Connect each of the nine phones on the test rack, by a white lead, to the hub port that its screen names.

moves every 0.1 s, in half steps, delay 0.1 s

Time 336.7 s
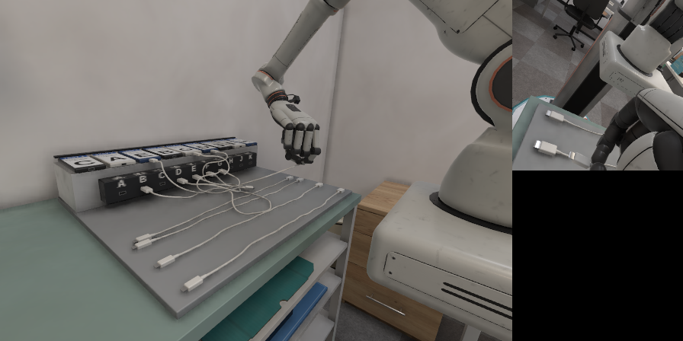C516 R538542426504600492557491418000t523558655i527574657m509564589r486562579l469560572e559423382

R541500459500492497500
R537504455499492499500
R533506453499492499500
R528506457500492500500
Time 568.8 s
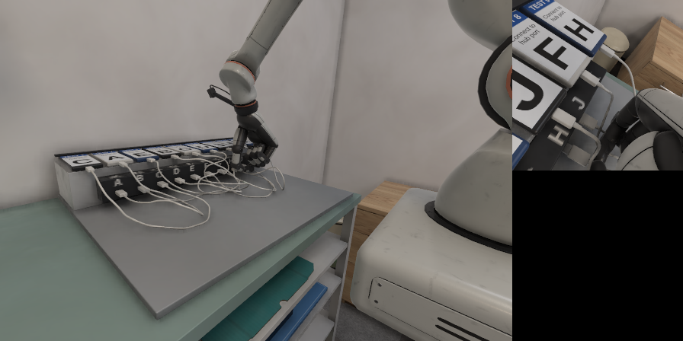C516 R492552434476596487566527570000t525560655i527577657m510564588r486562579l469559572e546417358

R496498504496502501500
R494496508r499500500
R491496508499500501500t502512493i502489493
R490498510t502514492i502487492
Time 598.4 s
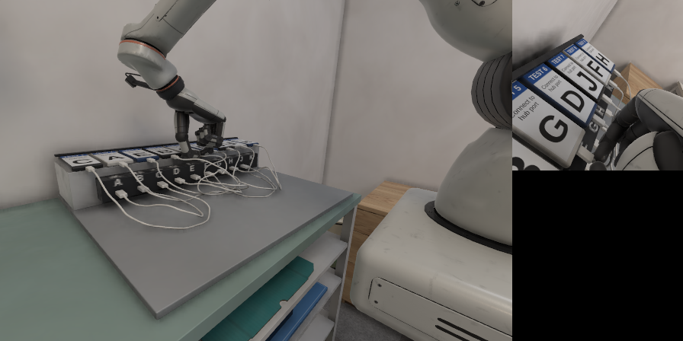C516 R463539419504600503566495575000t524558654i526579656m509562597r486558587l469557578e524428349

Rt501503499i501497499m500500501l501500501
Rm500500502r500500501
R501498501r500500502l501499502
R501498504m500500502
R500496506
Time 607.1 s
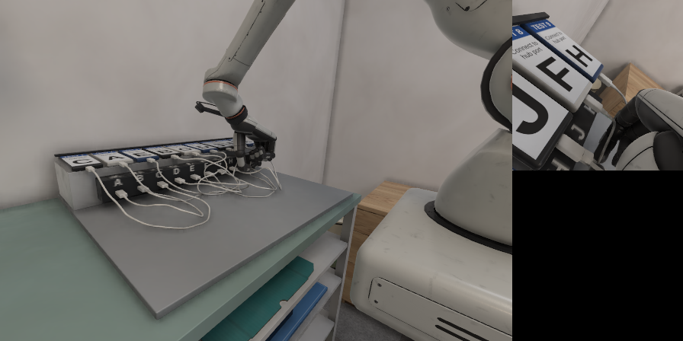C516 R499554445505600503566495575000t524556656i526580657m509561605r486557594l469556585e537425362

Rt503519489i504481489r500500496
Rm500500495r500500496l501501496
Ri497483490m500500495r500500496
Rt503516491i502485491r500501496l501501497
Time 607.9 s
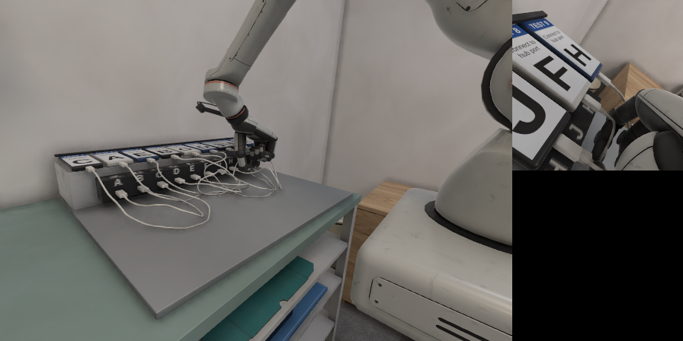C516 R500554445504600503567495574000t525558654i528577656m509561593r486558584l469558576e537425362

Rt503517491m500502498r500502498
Rt503516491m500502498r499502498
Rt503514493i503487493m500501499
R501498499t502511494i502489494m500500501r500501500l501500501
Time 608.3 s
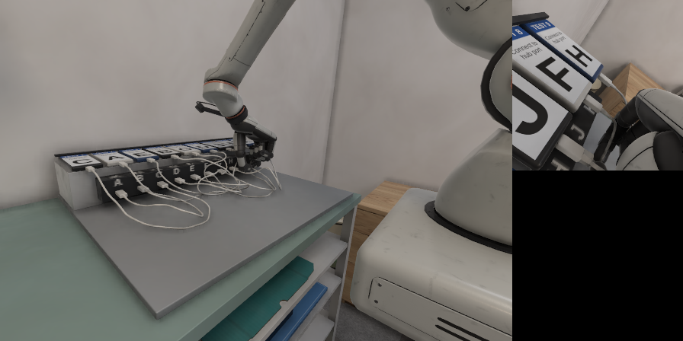C516 R499554445505600503566495575000t524558654i527577656m509563590r486560581l469559573e537425362

R499496499t502508496i501492496m500499503r500500502l501499502
R497494497t501507497i500493497m500499504r500499503l501499503
R497494497t501504498i501496498m500500504r500499503l501498503
R497494500t501504498i501496498m500500505r500499504l501499503
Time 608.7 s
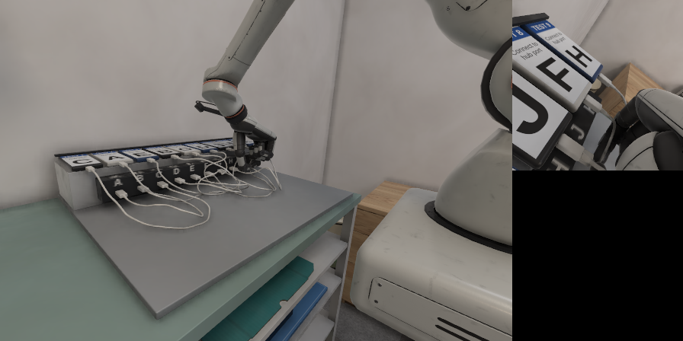C516 R499553445505600503566494575000t524558655i526578657m509562594r486559584l470558576e537424361

R496496501m500500505r500499504l501499503
R496498504l500499503
R494498505m500500503r500499502
R493496507
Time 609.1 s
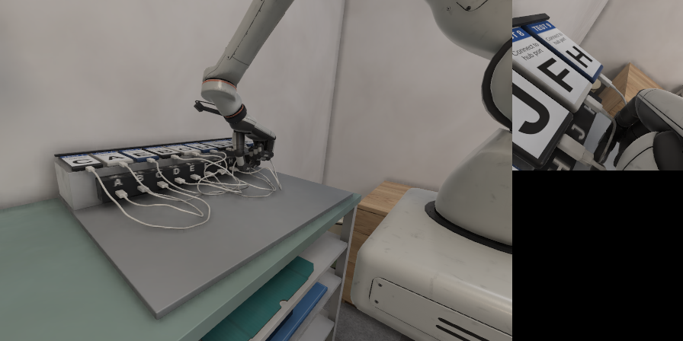C516 R499553445505600503567495574000t523558655i526579657m509562599r486558588l469556580e536425362

R491496508r500500501l501500501
R490496510
hold
R488496508i501494497
Rt502505497i501493497r500500499l500500499
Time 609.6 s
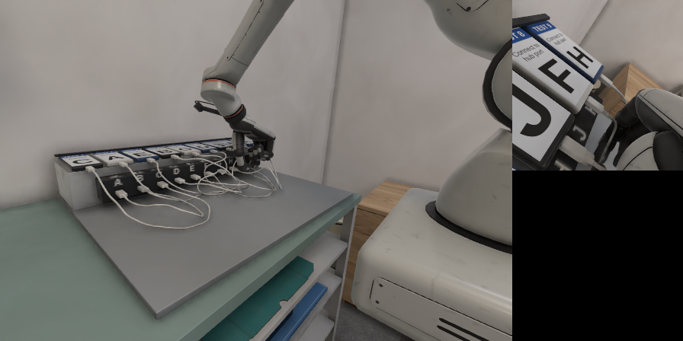C516 R498553445505600503567495574000t523558655i526579657m509562600r486558589l470556580e536425362

Rt502506497m500500499
Ri502492496
Rt503507496m500500498r500500499l501501499
R490494510t503508496i502491496
R487494512m500500498r500501498
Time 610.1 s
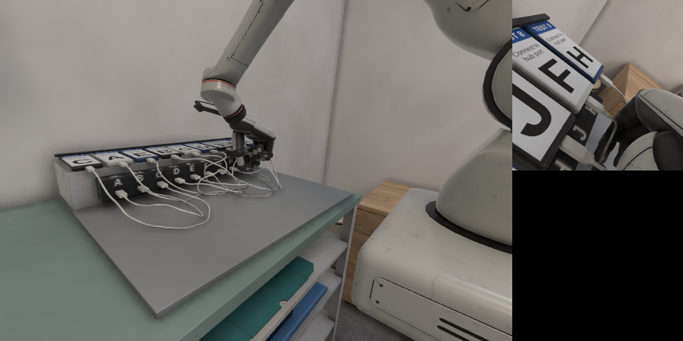C516 R498553445505600503567495574000t523558655i526579657m509562598r486558588l470557579e536425362

Rt503509495i502490495l500500499
R484496512
Rt503510495i502489494m500500499r500500499l500500499
R484494512r500500499l500500499
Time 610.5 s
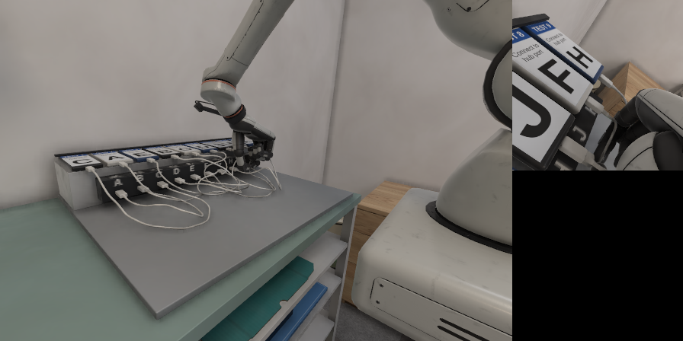C516 R498553445505600503567495574000t522558655i526579657m509562597r486559586l470557578e536425362

Rt503511494i502488493m500500498r499500498
Rt504511494l501501499
Rt504512494i503487493r500501498l501501499
R487494509t504512493i503486493m500501499l501501499
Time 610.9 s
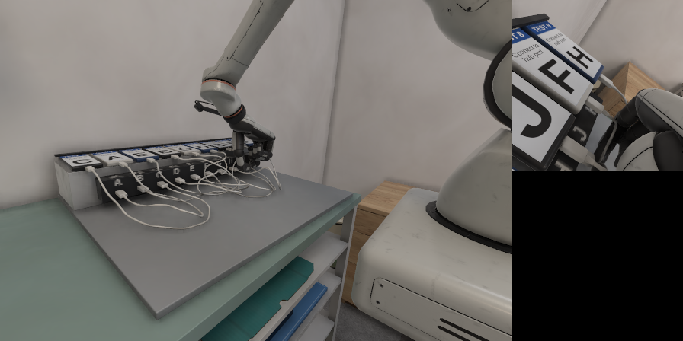C516 R498553445504600503567495574000t522558655i526578657m510562595r485559584l469558577e536425362

R491494505t504513493m500501498l500500499
R493494504t504511494i502488493m499500500
Rt502503497i500495496m499499505r500499503l501499503
Rt501494500i499504499m499500509r499500506l501498505
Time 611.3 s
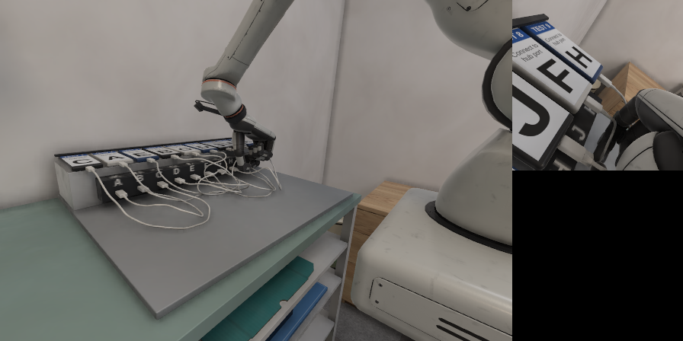C516 R498553445504600503567495574000t523558655i526578657m509562595r486559584l469558576e536425362

Rt502490501i499506500m500501507r499499506l500499503
R494496505t502490501i499506500m500502505r499501505l500499502
Rt501492500i499504499m500500503r500500503l500500502
Ri500502499r500500503
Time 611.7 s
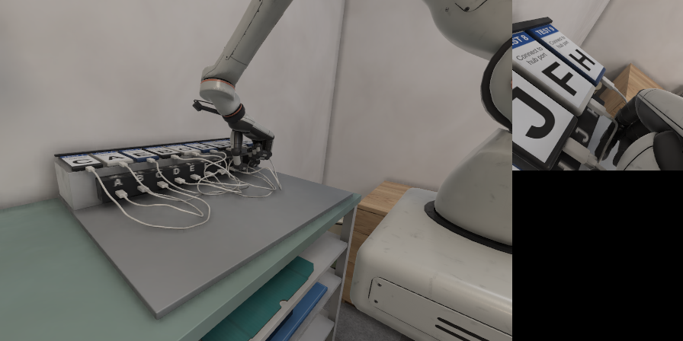C516 R497553446504600503566495575005t524548655i525586657m509563603r485559591l469556581e536425362

Rt501497500i500499500m500499502l501500502
Rm500499502r500499502l501500502
Rl501500502
R501498499t502500501r500499501
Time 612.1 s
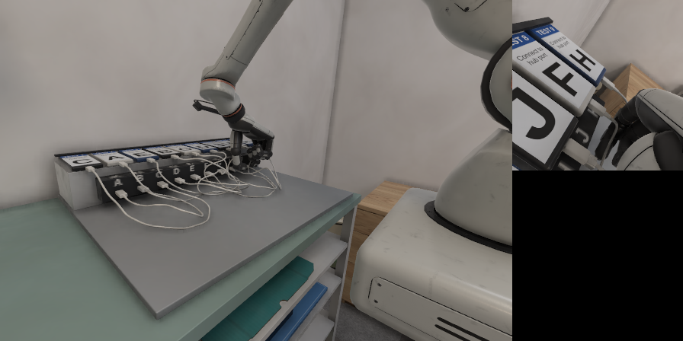C516 R497553446504600503566495575006t524546654i525585657m509561605r486558594l470556584e536425362

R503494497
R503488497t501501501l500499501
R504482496
R510474493t500502500
R517466486
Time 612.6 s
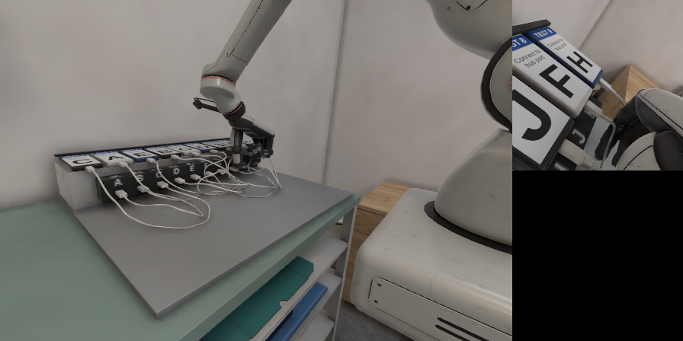C516 R498550445505600503566494575005t525547655i525585657m509561605r486557594l469555585e538423360

R525470482
R528484480t499501500
R539490474
R555486465
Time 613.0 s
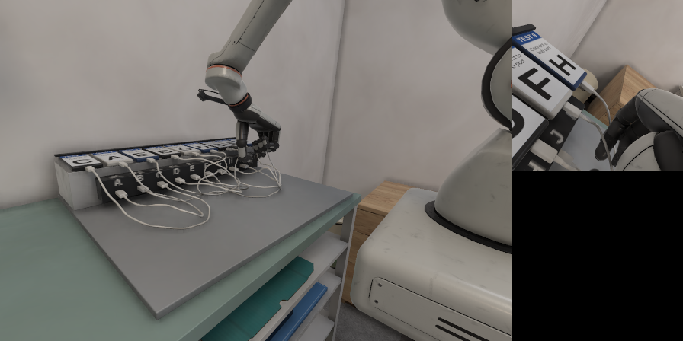C516 R502545442504600504566495575004t525548655i525585657m509561605r486557594l469555585e542419357

R553470469
R529452487
R503446509
R484452526
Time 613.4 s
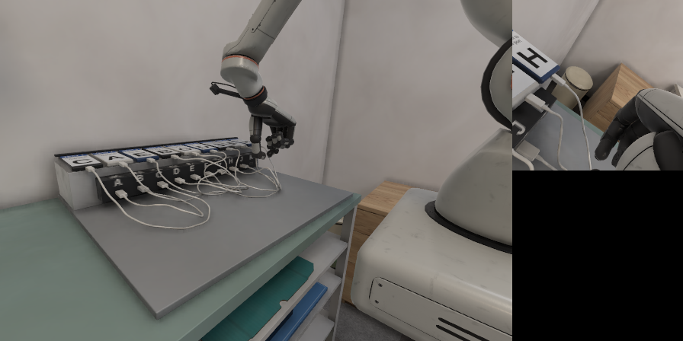C516 R511539436504600504566495575003t524549655i525585657m509561605r486557594l469555585e550412351

R479472530
R488496525
R497506514
R500504506
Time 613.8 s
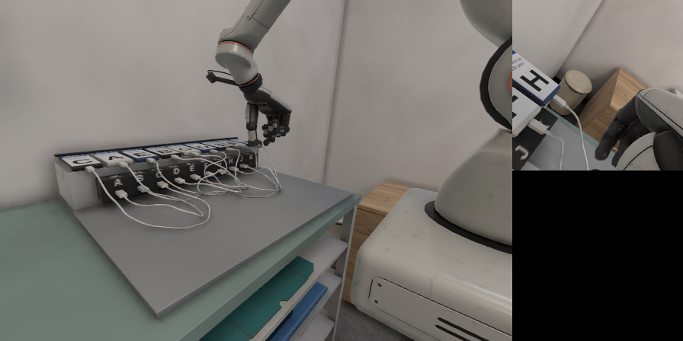C516 R508533442505600503566495575003t524549655i525585657m509561605r486557594l469555585e548414353

hold
hold
R493496507
R485494516
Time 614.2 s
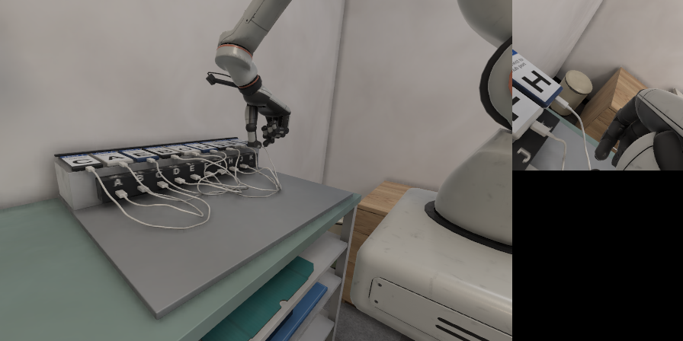C516 R508534443505600503566495575003t524549655i525585657m509561605r486557594l469555585e548414353

R475492529
R469492537
R473492533
R482492522
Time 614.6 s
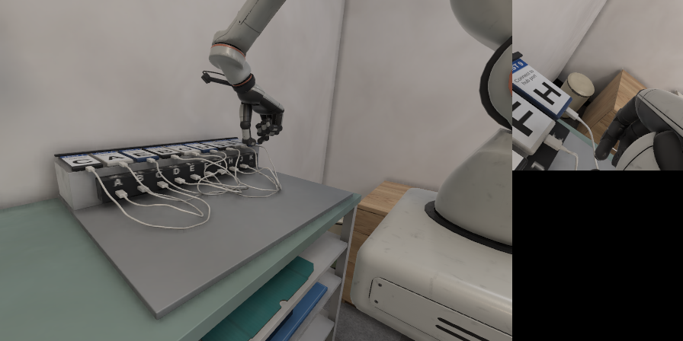C516 R502532450505600503566495575003t524549655i525585657m509561605r486557594l469555585e544418358

R494494508
hold
hold
R496504504
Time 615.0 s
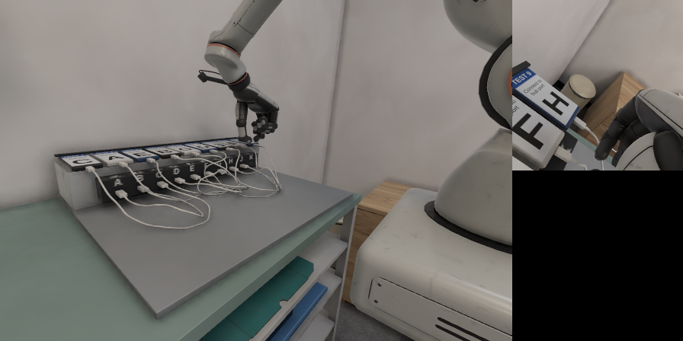C516 R500532452505600503566495575003t524549655i525585657m509561605r486557594l469555585e543419359

R490510512
R485516516
R487518515
R493518510
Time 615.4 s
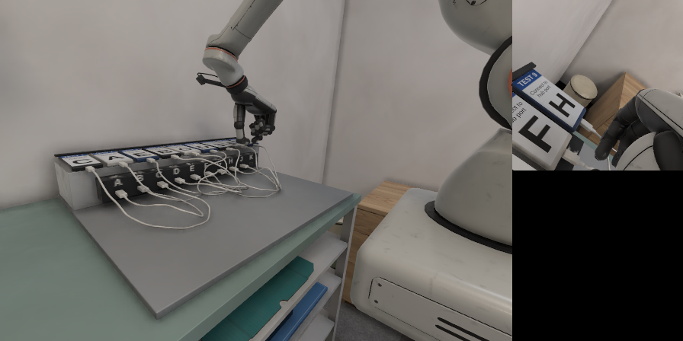C516 R498535455505600503566495575003t524549655i525585657m509561605r486557594l469555585e540422362

R497516503
R500512500
R501508499
hold
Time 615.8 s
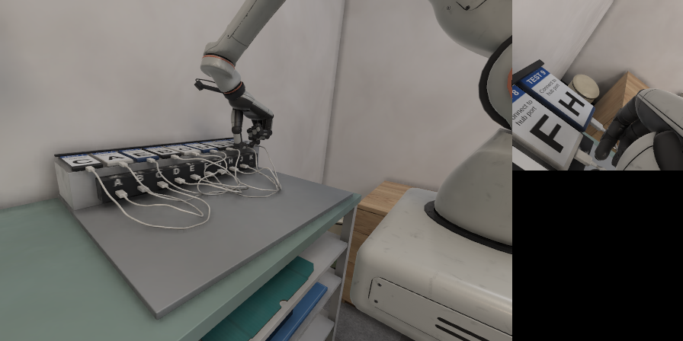C516 R497538456505600503566495575003t524549655i525585657m509561605r486557594l469555585e539423363

hold
hold
Rt500505500i501495500
hold
Ri500495500
